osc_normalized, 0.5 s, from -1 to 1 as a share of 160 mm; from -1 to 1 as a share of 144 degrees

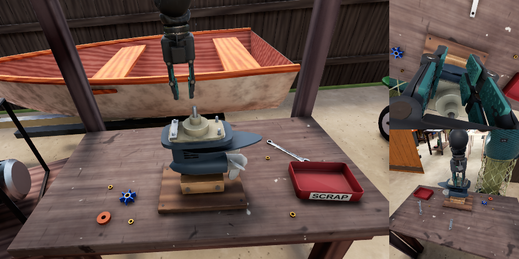R 795 -166 298, 1 0 -100, 25 -97 0, 30. Base. Camera 236 -331 553, 80 20 -56, 20 -98 -7

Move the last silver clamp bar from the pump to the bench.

[-0.602, 0.023, -0.051, -0.001, -0.001, -0.010, 0.46, 0.000, 0.000, 0.000]
